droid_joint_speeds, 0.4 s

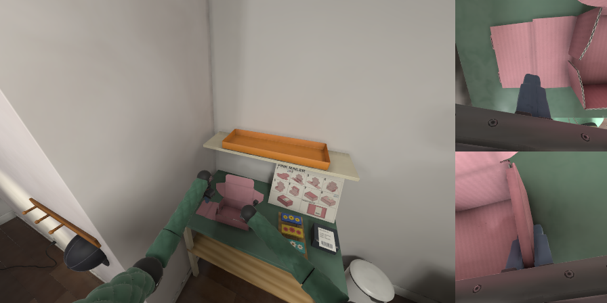R joints 25 17 -44 86 3 -76 58, 818 -91 24, 49 -13 -86, -26 -96 0, 9. L joints 32 10 -19 74 18 -99 -17, 881 198 93, 4 -1 -100, -53 -85 -1, 0. Torso joints 926. Base. Camera 154 7 909, 86 6 -51, 7 -100 0

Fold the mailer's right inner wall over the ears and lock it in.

[-0.06, 0.14, 0.03, 0.11, 0.07, 0.03, -0.02, 1.00, 0.03, -0.04, 0.10, -0.17, -0.06, 0.06, 0.26, 1.00, -0.002, 0.000, 0.000, 0.000]
